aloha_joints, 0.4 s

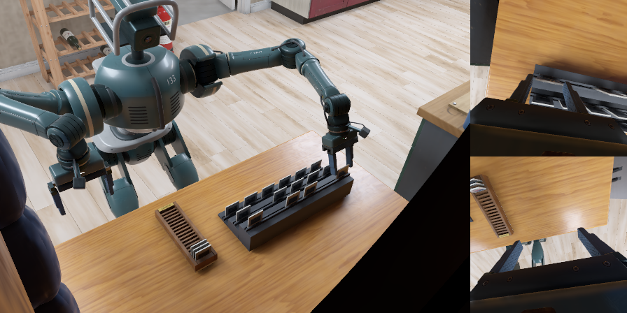R joints -19 127 33 105 -54 89 -148, 394 -326 1005, 0 0 -100, 0 -100 0, 110. L joints 114 60 -118 82 -84 67 -160, 572 412 877, 35 0 -94, 0 -100 0, 59. Torso joints 253. Base. Camera 1162 -457 1772, -60 45 -66, 58 82 3
[1.997, 1.044, -2.053, 1.426, -1.469, 1.164, -2.788, 0.54, -0.339, 2.213, 0.584, 1.836, -0.950, 1.557, -2.585, 1.00, 0.253, 0.000, 0.000, 0.000]

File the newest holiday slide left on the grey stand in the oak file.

[1.989, 1.046, -2.054, 1.432, -1.475, 1.153, -2.782, 0.54, -0.339, 2.213, 0.584, 1.836, -0.950, 1.557, -2.584, 1.00, 0.253, 0.000, 0.000, 0.000]
